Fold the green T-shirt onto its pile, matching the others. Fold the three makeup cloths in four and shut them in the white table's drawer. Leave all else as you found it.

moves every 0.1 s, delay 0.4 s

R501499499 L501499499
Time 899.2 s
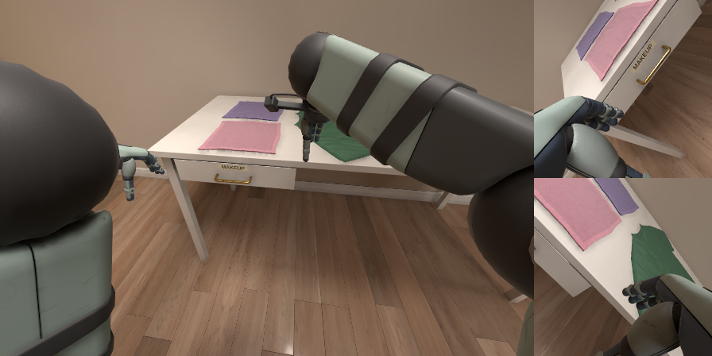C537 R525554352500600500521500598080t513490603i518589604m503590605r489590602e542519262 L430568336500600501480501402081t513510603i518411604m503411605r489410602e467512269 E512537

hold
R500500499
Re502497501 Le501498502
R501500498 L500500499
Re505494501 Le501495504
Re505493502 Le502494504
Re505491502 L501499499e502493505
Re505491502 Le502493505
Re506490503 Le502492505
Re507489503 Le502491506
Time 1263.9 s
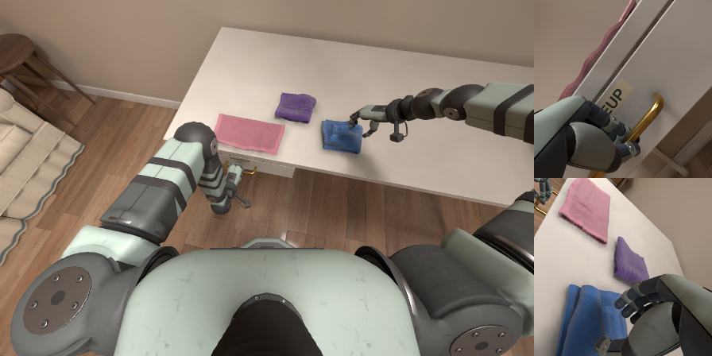C566 R577629349499600500429500570036t513515604i518564605m503564605r490564602e610540276 L473681337512582555483557419000t513465603i518456606m503459604r490455602e461587307 E500566

L495499478495500501500
L495499477495500501500
L495499477495500501500
L495499478495500501500
L495499478495500502500
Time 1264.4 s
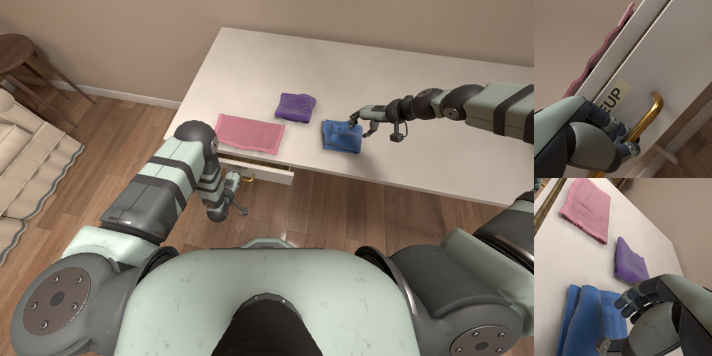C566 R577629349499600500429500570036t513515604i518564605m503564605r490564602e610540276 L471682328511587549482550415000t513465603i518456606m503459604r490455602e461585307 E500566

L496499477494500502500
L496499477494500501500t506468481i497527485
L496499478494500501500
L496498478494500502500
L496498479494500502500
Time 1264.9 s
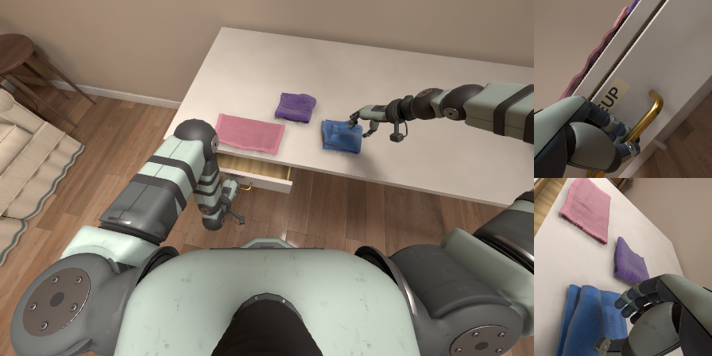C566 R577629349499600500429500570036t513515604i518564605m503564605r490564602e610540276 L469682318509591541481541411000t512464603i518456606m503459604r490455602e461584308 E500566

L497499483495500501500
L498499488
L499498491
hold
hold
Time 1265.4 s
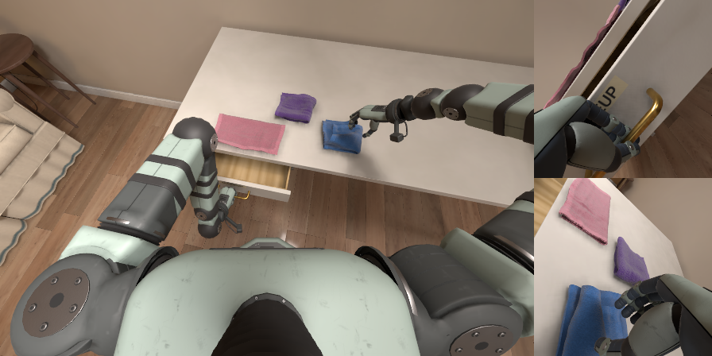C566 R577629349499600500429500570036t513515604i518564605m503564605r490564602e610540276 L467682310507595532481532407000t513464603i518456606m503459604r490455602e461584308 E500566

hold
L498498489498500501500
L497498482496500501500
L496498479496500501500
L496498480497500501500
L498498485
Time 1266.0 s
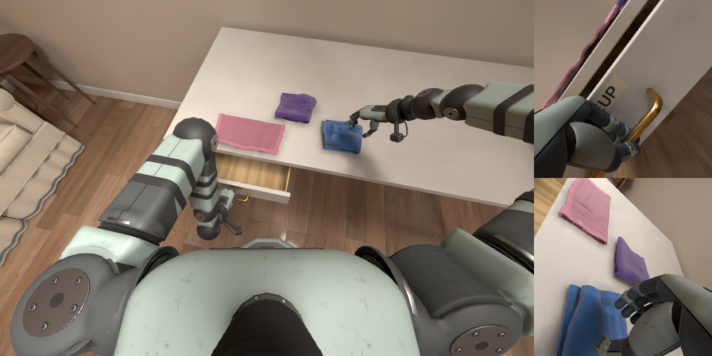C566 R577629349499600500429500570036t513515604i518564605m503564605r490564602e610540276 L467682309507595531481532407000t513464603i518456606m503459604r490455602e461584308 E500566

L499498492499500500500
Lt507468480i497527484m501506496
hold
L500498494
L499498489498500500500
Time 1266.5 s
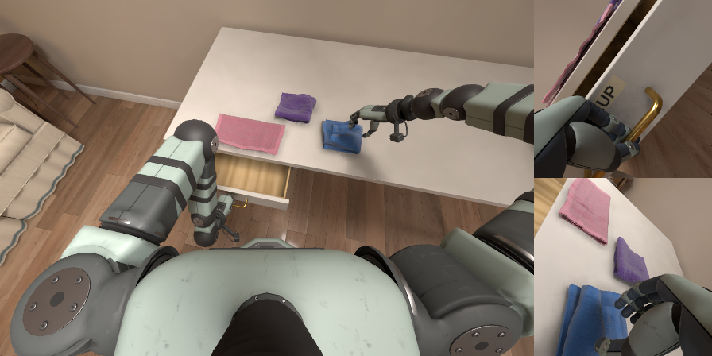C566 R577629349499600500429500570036t513515604i518564605m503564605r490564602e610540276 L465682302505596526480527406000t513464603i518456606m503459604r490455601e462585308 E500566

L497498482497500501500
L497498479496500501500
L497498479496500501500
L498498485
hold
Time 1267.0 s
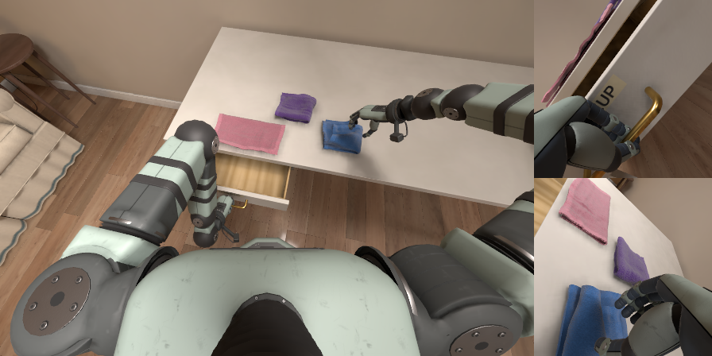C566 R577629349499600500429500570036t513515604i518564605m503564605r490564602e610540276 L465682300506597524480525405000t513464603i518457606m504459604r490455601e462586307 E500566

Lt507469481m500505498r500504498
hold
L500497495
L499497489499500500500
L498498483498500500500
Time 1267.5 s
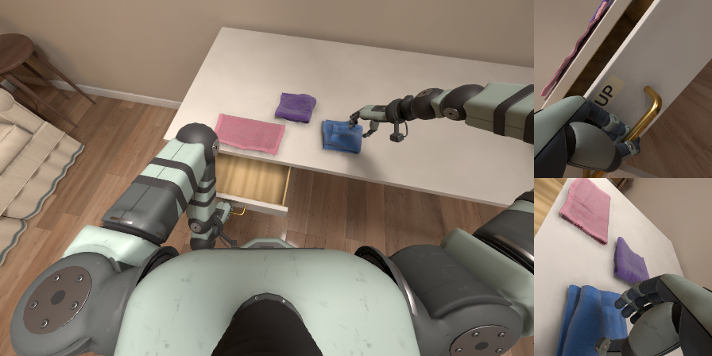C566 R577629350499600500429500570036t513515604i518564605m503564605r490564602e610540276 L464682295504598521480521404000t513464603i518457605m504459604r490455601e462587307 E500566

L497498479497500501500
L497497479497500501500
L498497485
hold
hold
L499497488499501500500
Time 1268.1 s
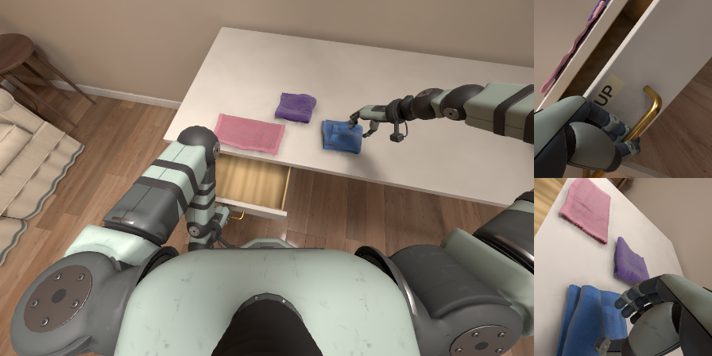C566 R577629349500600500429500570036t513515604i518564605m503564605r490564602e610540276 L462682289504598518480518404000t513464603i518457606m504459604r490455601e462590306 E500566

L498497482498501500500
L497497478497500501500
L497497480
L498497485498500500500
hold
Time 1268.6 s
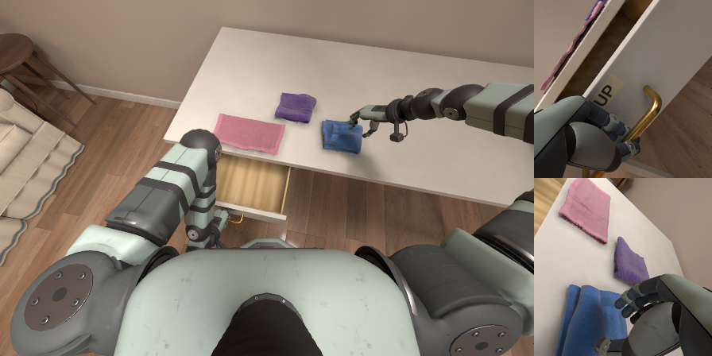C566 R577629349499600500429500570036t513515604i518564605m503564605r490564602e610540276 L462682285504599516480517404000t513464603i518457606m504459604r490455601e463591305 E500566

hold
hold
L500498496501500500500t506476487i498521489m500504497r500503499
L500498496502500500500t502491497i499508497m500501499r500501500
L500498497503500500500t500501500i500499500m500499500r500499500
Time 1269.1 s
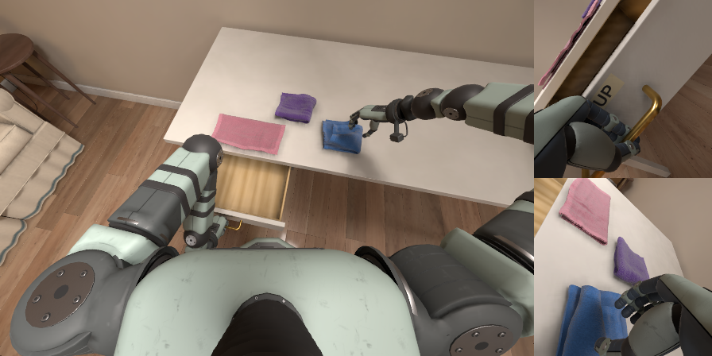C566 R577629350499600500429500570036t513515604i518564605m503564605r490564602e610540276 L461683281503599514480514403000t513464603i518457606m504459604r490455601e463594305 E500566

L500499498503500500500
L499499499503500499500t500501500m500499500r500499499
L499499499503500499500i500501500
Lt500503500i500498499m500497500r500497500
L499499499501500500500t500508500i500493499m500491500r500494500
Lt500511500i500486499m500488500r500490500
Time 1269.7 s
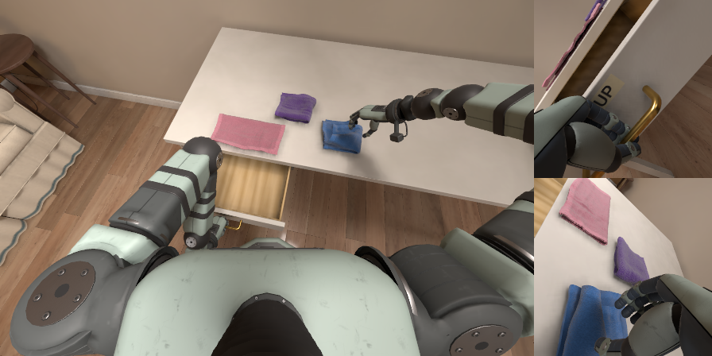C566 R577629350499600500429500570036t513515604i518564605m503564605r490564602e610540277 L461683281504598518480518404000t513466604i518454606m504458605r489454602e462596304 E500566

L499500500t500510500i500489499m500488500r500490500
Lt500506501i500495500m499490501r500495501
L500498502m499490502
L500492502m499489502e497493503
L499485501i500501500e493490505
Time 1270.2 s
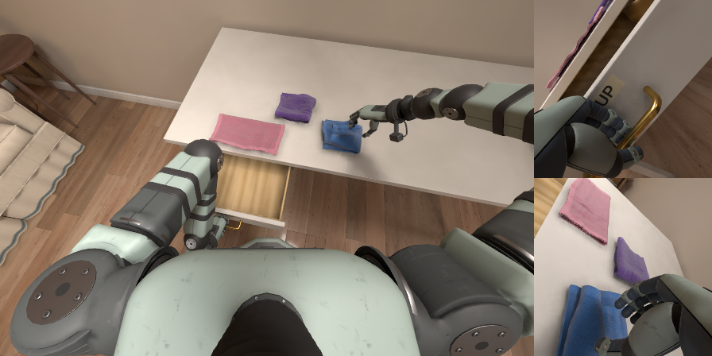C566 R577629350499600500429500570036t513515604i518564605m503564605r490564602e610540277 L460682281504598520480520404014t513474604i518445605m504451604r489446601e462597304 E500566

L499482500m499490501e491489506
L499483499m499491501e494489506
L500489500
L500495501
Lm500497500
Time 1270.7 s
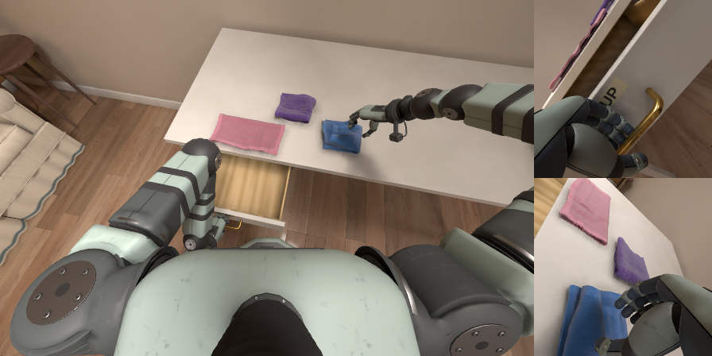C566 R577629350499600500429500570036t513515604i518564605m503564605r490564602e610541278 L460679280504598520480520404022t513478605i518443605m503444605r489443602e460595306 E500566

hold
Lm501499500
R499494499e499495501 L500495502m501499500e500493501
R499486499e499487501 L500486502m501500500e500485501
R499478499e500481500 L499479500e500478501
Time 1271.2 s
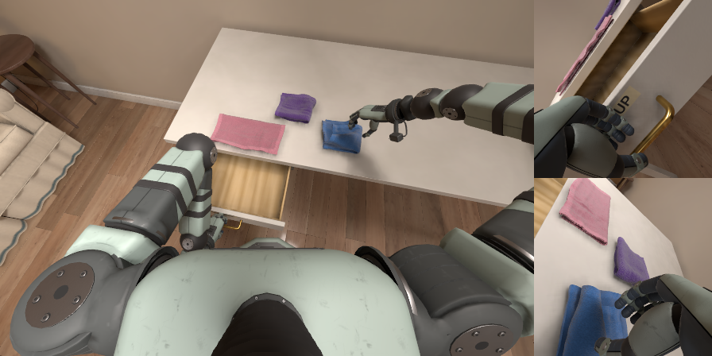C566 R577629350499600500429500570036t513515604i518564605m503564605r490564602e610541278 L460675280504598520480521404024t513478605i518443605m503440606r489443602e459594306 E500566

R499473499e500478500 L499475499m500501500e501475501
R499474499e499478501 L499476499m500503500e501476501
R499479498e499481502 L499480499e500479501
R499483499e499483502 L499483499e500481500
R499488499e499486504 L500488500m500501500e500485499
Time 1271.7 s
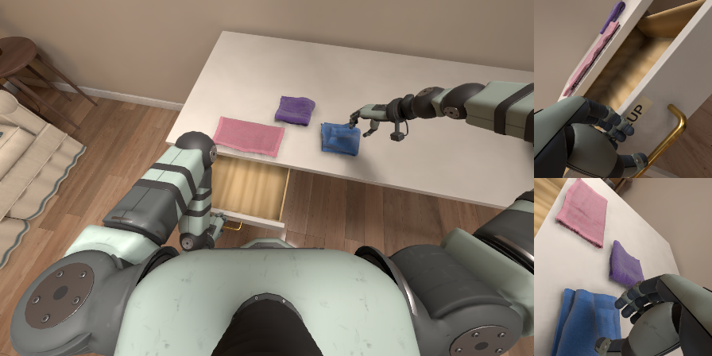C566 R577628350499600500429500570036t513515604i518564605m503564605r490564602e610540277 L460674280504598520480521404024t513478605i518443605m504440605r489443602e459592306 E500566

R499494499e499493504 Le500491499
L499499499
hold
hold
hold
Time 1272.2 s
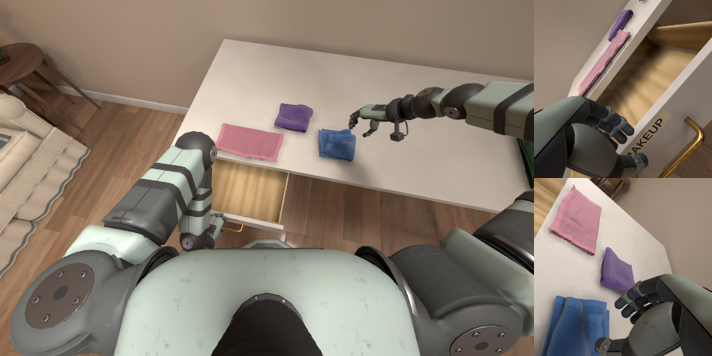C566 R577629350499600500429500570036t513515604i518564605m503564605r490564602e609540277 L460675280504598520480521404023t513478605i518443605m504443605r489443602e459593306 E500566

R499498499 L501499508t500503500i500498500m500498500r500498500
R498498500 L504498518499500500500t500506500i500494500m500494500r500494500
R498497501 L506496529498500500500t500509500i500491500m500491500r500491500
L507494537498500500500t500511500i500489500m500489500r500489500
R499497501 L508493541498500500500t500510500i500490500m500490500r500490500
R498497501 L508491540498500500500
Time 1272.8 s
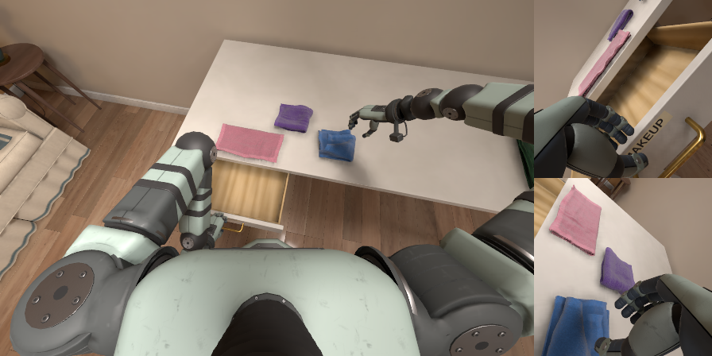C566 R577629350499600500429500570036t513515604i518564605m503564605r490564602e609540278 L461675283504598520480520404025t513479605i518442605m504442605r489442602e459589308 E500566

R498497500 L508489539498500501500
L508488539498500501500
R498497500 L507487538498500500500
L507485539498501500500
R499498500 L507482537498503501500
